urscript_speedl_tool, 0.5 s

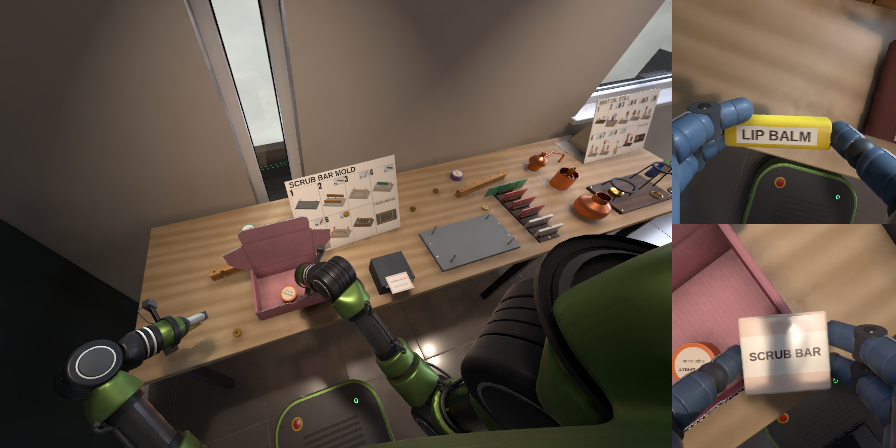R -47 709 341, 12 93 36, 97 -3 -23, 45, tips 0 -31 144, 12 32 146, -12 32 146. L -383 679 198, -15 90 41, 87 -8 49, 54, tips 0 36 145, 12 -28 146, -12 -42 146. Base. Camera 857, 0 79 62, 100 0 0

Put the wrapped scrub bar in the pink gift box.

speedl(in_tool([0.032, -0.150, 0.148, 0.08, -0.01, -0.01]), a=5) # right
rq_move(194) # right
set_thumb([0.000, 0.000, 0.000]) # right
set_index([0.000, 0.000, 0.000]) # right
set_middle([0.000, 0.000, 0.000]) # right
speedl(in_tool([0.001, -0.001, 0.002, 0.00, 0.00, 0.00]), a=5) # left
rq_move(178) # left
set_thumb([0.000, 0.000, 0.000]) # left
set_index([0.000, 0.000, 0.000]) # left
set_middle([0.000, 0.000, 0.000]) # left
set_base([0.000, 0.000, 0.000])
